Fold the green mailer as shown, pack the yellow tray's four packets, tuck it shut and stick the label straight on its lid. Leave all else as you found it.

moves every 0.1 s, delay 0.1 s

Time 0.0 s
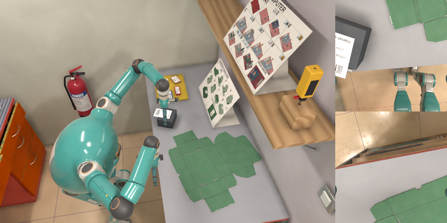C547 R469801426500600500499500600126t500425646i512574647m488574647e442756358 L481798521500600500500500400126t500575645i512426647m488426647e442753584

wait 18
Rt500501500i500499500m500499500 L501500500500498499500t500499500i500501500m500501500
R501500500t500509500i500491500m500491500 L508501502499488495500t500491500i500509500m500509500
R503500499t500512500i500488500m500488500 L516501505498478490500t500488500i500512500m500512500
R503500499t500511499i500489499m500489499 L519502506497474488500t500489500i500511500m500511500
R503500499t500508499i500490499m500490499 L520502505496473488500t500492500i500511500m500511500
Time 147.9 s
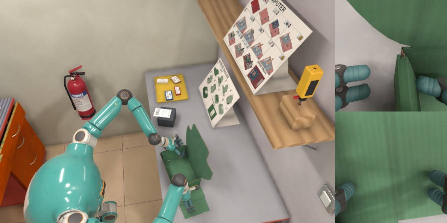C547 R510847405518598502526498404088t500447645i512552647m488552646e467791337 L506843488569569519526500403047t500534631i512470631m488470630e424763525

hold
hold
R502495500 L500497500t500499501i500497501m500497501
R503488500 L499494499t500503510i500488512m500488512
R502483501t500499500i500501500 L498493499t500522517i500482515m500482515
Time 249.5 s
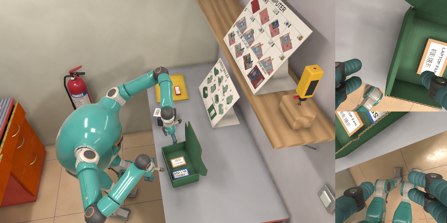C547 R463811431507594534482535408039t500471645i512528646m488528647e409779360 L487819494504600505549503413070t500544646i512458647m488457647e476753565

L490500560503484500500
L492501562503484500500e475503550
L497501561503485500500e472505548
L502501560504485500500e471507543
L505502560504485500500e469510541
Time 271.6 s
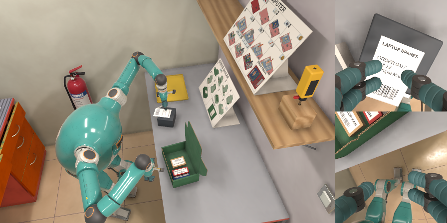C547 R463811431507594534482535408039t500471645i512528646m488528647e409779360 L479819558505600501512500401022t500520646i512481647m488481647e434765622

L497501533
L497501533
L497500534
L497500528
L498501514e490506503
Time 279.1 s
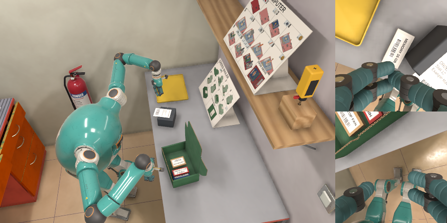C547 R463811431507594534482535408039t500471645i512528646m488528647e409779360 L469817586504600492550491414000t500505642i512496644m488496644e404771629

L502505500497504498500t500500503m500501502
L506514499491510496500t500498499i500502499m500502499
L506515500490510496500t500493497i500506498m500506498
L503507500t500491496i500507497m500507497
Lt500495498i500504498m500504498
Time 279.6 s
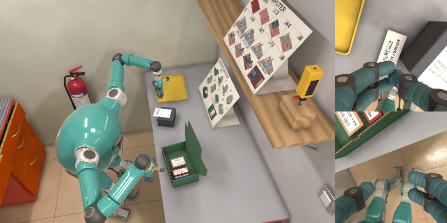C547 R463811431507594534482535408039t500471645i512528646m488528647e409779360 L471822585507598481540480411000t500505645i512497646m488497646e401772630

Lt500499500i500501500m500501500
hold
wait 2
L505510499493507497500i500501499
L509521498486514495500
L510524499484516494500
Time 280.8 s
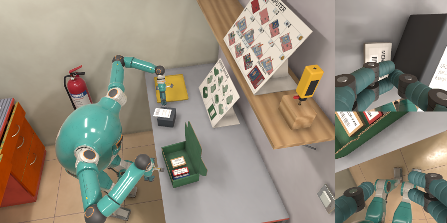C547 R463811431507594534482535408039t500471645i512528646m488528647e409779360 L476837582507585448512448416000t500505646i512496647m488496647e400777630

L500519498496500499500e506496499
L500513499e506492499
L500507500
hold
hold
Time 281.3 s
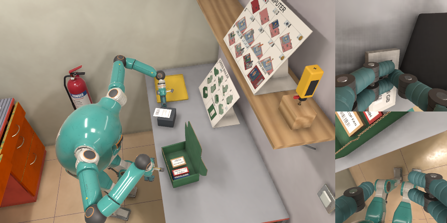C547 R463811431507594534482535408039t500471645i512528646m488528647e409779360 L476846581508581442511441420000t500505646i512496647m488496647e402776630

hold
hold
hold
L500501500
L500502500
L500502500
Li500501500
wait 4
L512502502500498500500
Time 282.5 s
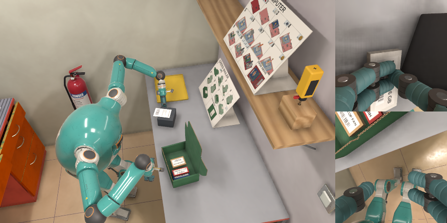C547 R463811431507594534482535408039t500471645i512528646m488528647e409779360 L476847581508581442511441420000t500506646i512497646m488497646e402776630

L524502505500497500500
L529502505500496500500
L530502505500495500500
L530501505500492500500
L529501504500489500500t500498499
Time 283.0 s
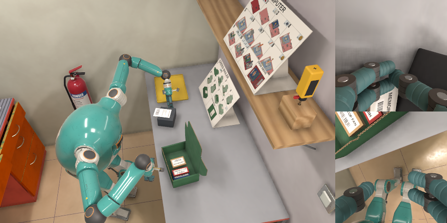C547 R463811431507594534482535408039t500471645i512528646m488528647e409779360 L489847583512581442517441421000t500506646i512496647m488497646e412774630

L528500504500488500500
L526500504500488499500
L516500502
L505500501501498500500
hold
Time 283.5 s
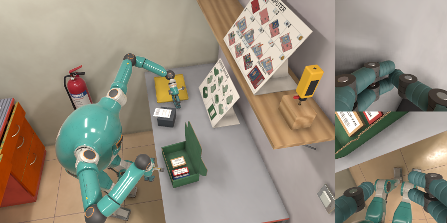C547 R463811431507594534482535408039t500471645i512528646m488528647e409779360 L502847584522581445531441425000t500506646i512496647m488497646e420772628

hold
hold
hold
L500489499501500501500
L500477499504500502500e495502501
L500471497512500506500
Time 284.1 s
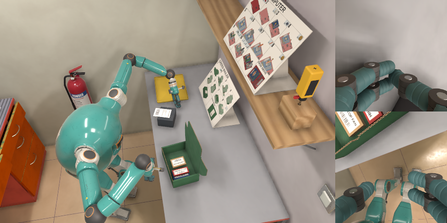C547 R463811431507594534482535408039t500471645i512528646m488528647e409779360 L502844584521582447531443424000t500506645i512496647m488497646e420772628

L500469496520500509500
L498476495524500511500
L496485494524500511500
L494489494523500510500
L494490495521500509500
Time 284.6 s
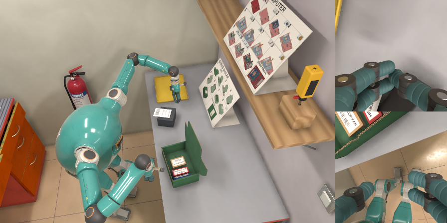C547 R463811431507594534482535408039t500471645i512528646m488528647e409780360 L500832583507598484537482409000t500506645i512496647m488497646e427769626

L496494497513500506500
hold
L500500500
L500500500500500500500
hold
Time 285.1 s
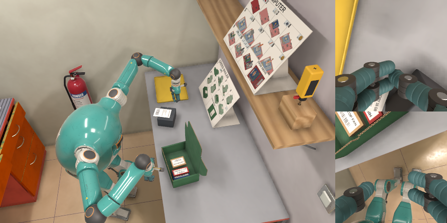C547 R463811431507594534482535408039t500471645i512528646m488528647e409780360 L498830582500600500538500408000t500506645i512496647m488497646e435767622

hold
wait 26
Lt500499500m500499500
Lt500509504i500489504m500489504
Lt500528508i500471507m500471507
Lt500550505i500445503m500445503
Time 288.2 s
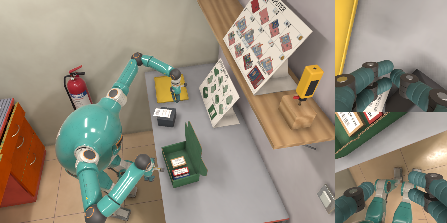C547 R463811431507594534482535408039t500471645i512528646m488528647e409780360 L498830582500600500538500408003t500511648i512491649m488490649e435767622

Lt500552498i500446497m500446497
Lt500538494i500464495m500464495
Lt500523493i500478494m500478494
hold
Lt500506498
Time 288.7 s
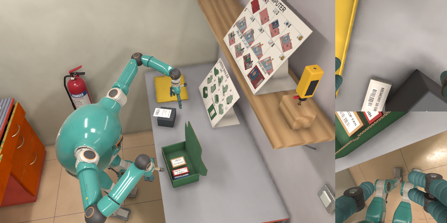C547 R463811431507594534482535408039t500471645i512528646m488528647e409780360 L498830582500600500538500408124t500571647i512430648m488430648e435767622

L499500500500497500500t500497499i500503499m500503499
L492500500500487500500
L484499500500476500500i500504500m500504500
L481498500500471500500t500496500i500504500m500504500
L482498500500472500500i500504500m500504500
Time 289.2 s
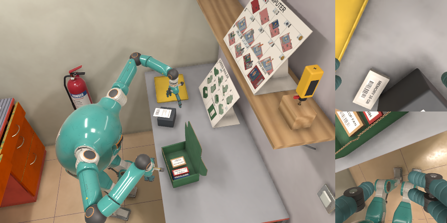C547 R463811431507594534482535408039t500471645i512528646m488528647e409780360 L494829582500600500560500420120t500569646i512432647m488432647e432768624

L482499501500472501500t500497500
L482499501500471501500t500499500
L482499500500472500500t500491502i500507502m500507502e485507506
L482499500499472500500t500498500i500502500m500502500e485507505
L482498500499471500500t500493501i500507501m500507501
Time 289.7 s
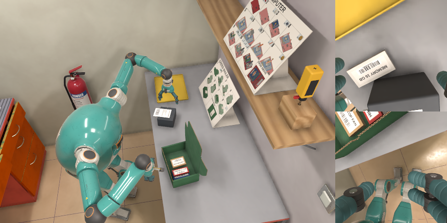C547 R463811431507594534482535408039t500471645i512528646m488528647e409779360 L484829583501600500593500462106t500562647i512439648m488438648e424769627

L481499501500471501500t500504499i500497499m500497499
L482499500500472501500t500504499
L484499500500474500500
L490499500500485500500
hold
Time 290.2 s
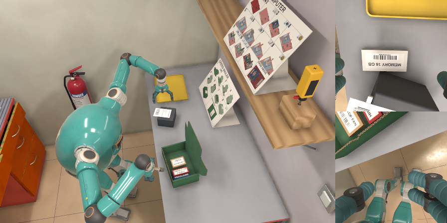C547 R463811431507594534482535408039t500471645i512528646m488528647e409779360 L474828583501600500599499513111t500565646i512437647m488437647e415771629

hold
L501504500
L499520497
L498536494e504502500
L498540494
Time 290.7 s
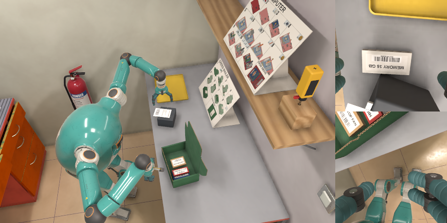C547 R463811431507594534482535408039t500471645i512528646m488528647e409779360 L473834582500600500599500514111t500565646i512437647m488437647e415771629

L500536496
L500527499
L500518500
L500509500
hold
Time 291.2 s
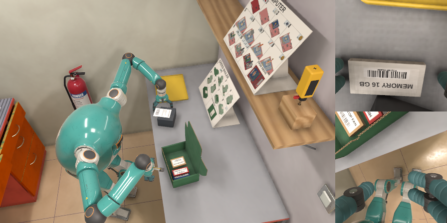C547 R463811431507594534482535408039t500471645i512528646m488528647e409779360 L473849581500600500599500513111t500565646i512436647m488436647e418771628

hold
L500502500
L500503500
L500504500t500500499
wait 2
L506502501
L513501502500499499500
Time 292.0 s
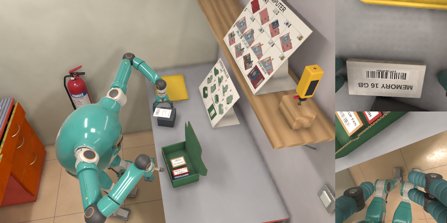C547 R463811431507594534482535408039t500471645i512528646m488528647e409779360 L473849581499600500599501513112t500565645i512436646m488435647e419770628

L519501504500498499500t500501500i500501500
L523500505500498500500i500502500m500502500
L524500505500498500500
L524501505500497499500t500500501
L524500505501496499500
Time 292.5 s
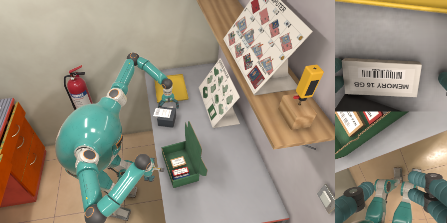C547 R463811431507594534482535408039t500471645i512528646m488528647e409779360 L485849583499600499599501517113t500565645i512436646m488436646e426770626

L525500505501496500500
L524501504500496500500
L524501504500495500500
L523501504500495500500
L522501504500495500500
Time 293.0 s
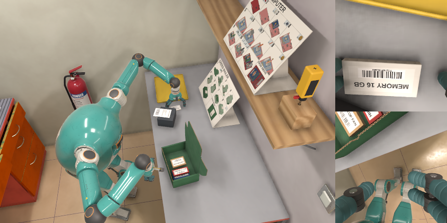C547 R463811431507594534482535408039t500471645i512528646m488528647e409779360 L498849585500600500597500525112t500565646i512436646m488436646e436769622

L514501502
Lm500500501
hold
hold
L498493500t500492500i500510501m500509500
L496486499500501500500t500488500i500513501m500511500
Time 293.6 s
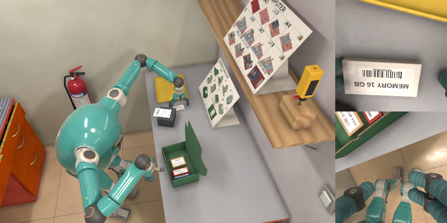C547 R463811431507594534482535408039t500471645i512528646m488528647e409779360 L503849585500600500596500528113t500565646i512436646m488436647e441769620

L497485498500506499500i500512500m500511500
L498489498500512500500t500493500i500511500m500511500
L499494499500517500500i500511496m500511498
L499498499500520500500t500495500i500512492m500511495
L499500500500521500500t500493500i500510490m500512488
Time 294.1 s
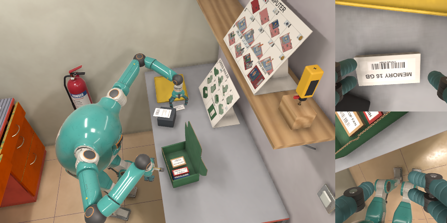C547 R463811431507594534482535408039t500471645i512528646m488528647e409779360 L502843585500600500599500512082t500553646i512454646m488453646e438768621

L499500500500521500500t500491496i500505493m500506493
L500500499500521500500t500491493i500503494m500504493
L500500499500521500500t500491490i500501497
L500500500500521500500t500495493
L499500500500521500500t500497494
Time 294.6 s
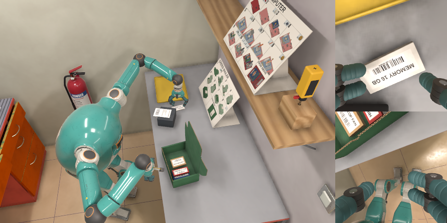C547 R463811431507594534482535408039t500471645i512528646m488528647e409779360 L502843584500600500596500472057t500540639i512466634m488465635e438768621

L499499499500521500500t500497499i500502499m500503499
L500499499500521500500t500493501i500507498m500507498
L500500500500521500500t500500499i500499500m500499500
L500500500500521500500i500498501m500497501
L499500499500521500500t500503498
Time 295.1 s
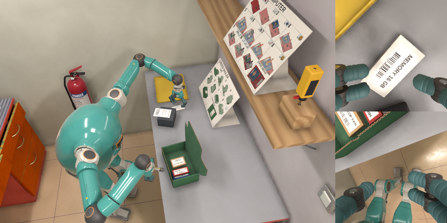C547 R463811431507594534482535408039t500471645i512528646m488528647e409779360 L501843584500600500577500436047t500533635i512469633m488469633e438769621

L499500499500520500500
L500500500500521500500
L500499500500521500500
L500499499500521500500
L499500499500520500500
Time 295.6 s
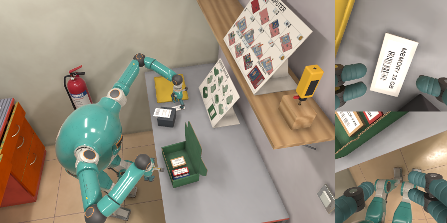C547 R463811431507594534482535408039t500471645i512528646m488528647e409779360 L501843584500600500546500411053t500536633i512466634m488465634e438769621

L499500500500512500500
L500500500
hold
hold
L500510500501500500500
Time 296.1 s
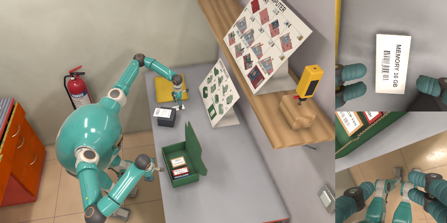C547 R463811431507594534482535408039t500471645i512528646m488528647e409779360 L501843584500600500528500404053t500536633i512466634m488465634e438769621

L500519500502501500500
L501520500
L501516500
L500512500501500501500
L500509500
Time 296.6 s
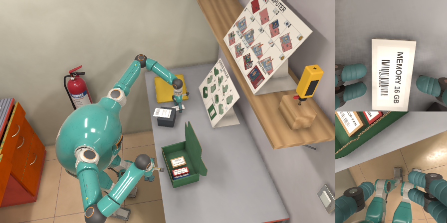C547 R463811431507594534482535408039t500471645i512528646m488528647e409779360 L501851584500600502528502404053t500536633i512466634m488465634e440770621

L500505500500500500500
hold
hold
L500504500t500494498i500504497m500505497
L500505500
L499505501i500504497m500505497
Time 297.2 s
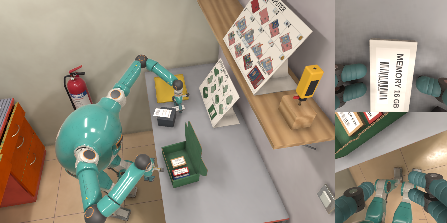C547 R463811431507594534482535408039t500471645i512528646m488528647e409779360 L501852583499600502527502404050t500534631i512467633m488466633e441770620

L499504501i500503499m500503499
Lt500504502i500506500m500506500
Lt500496500i500501500m500501500
Lt500492499i500501499m500501499
Lt500489498i500502499m500502499
Lt500490497i500505498m500505498
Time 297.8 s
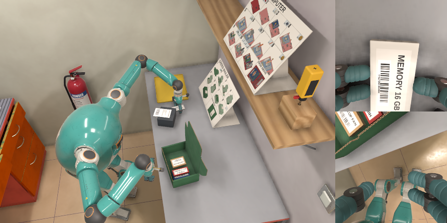C547 R463811431507594534482535408039t500471645i512528646m488528647e409779360 L501853583500600502528502404042t500531629i512471631m488471631e442770620

Lt500492498
Lm500506498
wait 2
L499498502
L499494502
L500491500
L500490499
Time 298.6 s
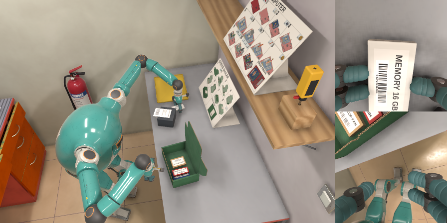C547 R463811431507594534482535408039t500471645i512528646m488528647e409779360 L501852584499600502528502404040t500527629i512471630m488470630e441770620

L500490500
L500491500
L500494500
hold
hold
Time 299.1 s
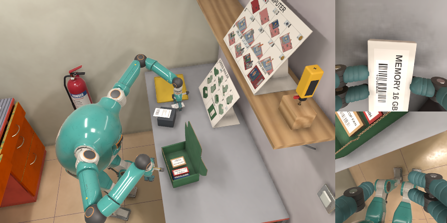C547 R463811431507594534482535408039t500471645i512528646m488528647e409779360 L501848583499600502527502404040t500527629i512471630m488470630e440770621

hold
L500484500
L500468499
L498459497
L495458492
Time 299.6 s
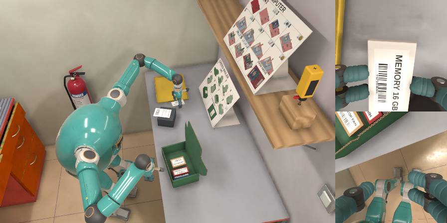C547 R463811431507594534482535408039t500471645i512528646m488528647e409779360 L501838583499600502527502404040t500527629i512471630m488470630e439769621

L491465479500499500500
L488475466
L487485458
L487492454
L487496453e521492486
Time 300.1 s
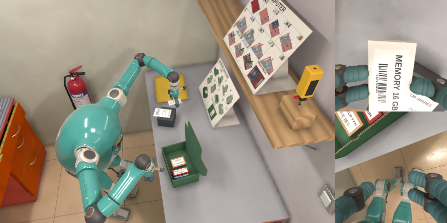C547 R463811431507594534482535408039t500471645i512528646m488528647e409779360 L495824570500600502528502404040t500527629i512471630m488470630e441766619

L487498452e524492483
L487499452e526495481
L488501453e527494478
L488499452e528494475
L488499452e529495471
